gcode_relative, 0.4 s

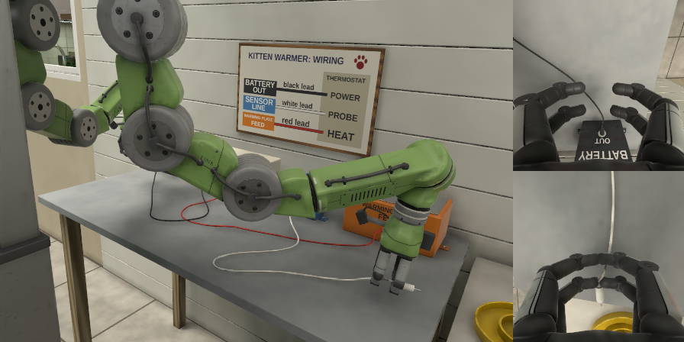R 376 -522 40, -3 14 -99, 97 22 0, 0, tips 18 -5 130, 18 5 131, -18 8 128, -18 -8 128. L 471 359 103, 1 0 -100, 7 100 0, 34, tips 18 25 130, 18 -25 131, -18 -25 131, -18 25 131. Base. Camera -308 -681 466, 78 55 -30, 58 -81 5

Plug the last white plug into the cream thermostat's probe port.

T1 G91 G1 X23.8 Y75.2 Z26.9 A-0.5 B0.2 C8.2 S0.0
T2 G91 G1 X0.1 Y0.0 Z-0.1 A0.0 B0.0 C0.0 S34.0
